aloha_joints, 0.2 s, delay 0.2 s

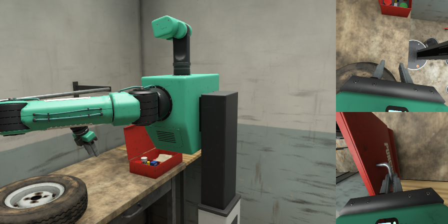R joints 86 48 -95 79 -80 99 -58, 604 -362 235, -37 -1 -93, 93 -1 -37, 10. L joints 90 56 -102 124 -85 57 -31, 462 150 251, -3 -42 -91, -100 8 0, 41. Torso joints 835. Base. Camera -490 971 656, 53 -83 -17, -84 -54 -2
[1.571, 0.972, -1.787, 2.158, -1.475, 1.001, -0.540, 0.37, 1.493, 0.835, -1.666, 1.377, -1.403, 1.735, -1.016, 0.09, 0.835, 0.000, 0.000, 0.000]

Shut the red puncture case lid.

[1.571, 0.972, -1.787, 2.158, -1.475, 1.001, -0.540, 0.37, 1.500, 0.935, -1.655, 1.561, -1.426, 1.697, -0.944, 0.07, 0.835, 0.000, 0.000, 0.000]
